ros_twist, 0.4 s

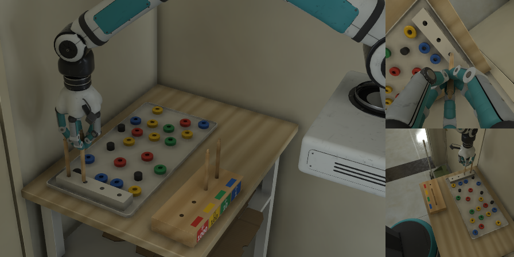R 684 194 150, 0 0 -100, 100 -3 0, 5, tips 0 -9 146, 10 -4 147, 7 10 147, -6 9 147, -8 -3 149. Base. Camera -53 1099 915, 38 -76 -53, -89 -46 3

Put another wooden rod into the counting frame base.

twist: {linear: {x: -0.147, y: -0.028, z: 0.079}, angular: {x: 0.00, y: 0.00, z: 0.00}}
gripper: {position: 0.015}
thumb: {thumb_x: 0.000, thumb_y: 0.012, thumb_z: -0.011}
index: {index_x: -0.017, index_y: 0.008, index_z: -0.018}
middle: {middle_x: -0.011, middle_y: -0.014, middle_z: -0.018}
ring: {ring_x: 0.010, ring_y: -0.016, ring_z: -0.018}
little: {little_x: 0.018, little_y: 0.005, little_z: -0.018}
cmd_vel: {linear: {x: 0.000, y: 0.000}, angular: {z: 0.000}}
